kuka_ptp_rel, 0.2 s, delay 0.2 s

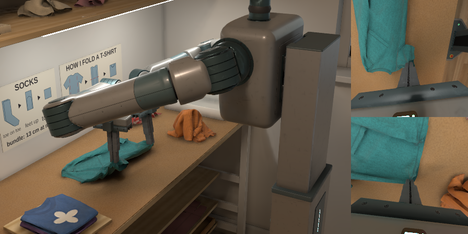R joints 67 32 -88 99 -104 86 70, 542 -143 49, -15 0 -99, -5 -100 1, 3. L joints 70 33 -90 112 -109 86 0, 520 122 91, 0 0 -100, -98 -19 0, 2. Torso joints 795. Base. Camera -471 1395 892, 47 -80 -37, -87 -50 -1

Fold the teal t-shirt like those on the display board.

R: PTP_REL {A1 0.63, A2 -1.56, A3 0.49, A4 -4.81, A5 2.46, A6 1.36, A7 -3.34}
R: GRIP(0.0)
L: PTP_REL {A1 1.26, A2 -0.94, A3 0.33, A4 -3.99, A5 1.25, A6 -0.25, A7 -7.20}
L: GRIP(0.0)
